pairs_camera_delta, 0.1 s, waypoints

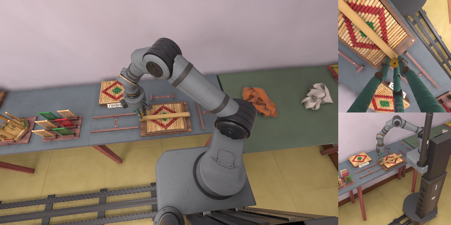R -162 9 880, 0 49 87, 9 87 -49, 28. Base. Head -6 61. Camera 862, 0 -49 -87

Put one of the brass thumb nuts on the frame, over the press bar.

position x=+0 y=+7 z=+12 rotation rx=-0.3 ry=-0.1 rz=+0.6 grip=-5 | base forward=+0 left=+0 turn_left=+0.0 | head pan=-0.4 tilt=-0.2
